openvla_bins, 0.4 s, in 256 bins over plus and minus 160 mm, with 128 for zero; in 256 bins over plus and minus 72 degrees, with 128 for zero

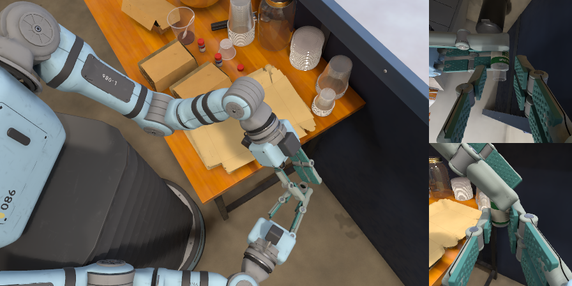R 182 112 670, 57 -72 39, 82 49 -30, 19. L 184 86 640, 58 72 40, 60 -70 39, 36. Camera 860, -10 -39 -92

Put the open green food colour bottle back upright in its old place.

128 128 128 128 128 128 0 128 128 128 128 128 128 3
